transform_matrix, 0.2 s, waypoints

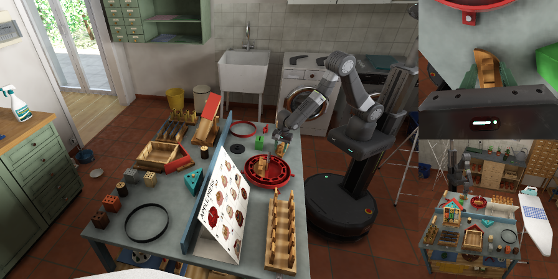R 556 -132 41, 0 0 -100, 56 -83 0, 44. Base. Camera 1400 754 979, -32 -74 -59, -91 42 -4
matrix: 0.829 0.559 0.002 0.556 0.559 -0.829 0.001 -0.132 0.003 0.000 -1.000 0.041; gripper: 0.044
base: 0.000 0.000 0.000

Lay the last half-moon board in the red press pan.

matrix: 0.829 0.559 0.002 0.555 0.559 -0.829 0.001 -0.132 0.003 0.000 -1.000 0.041; gripper: 0.004
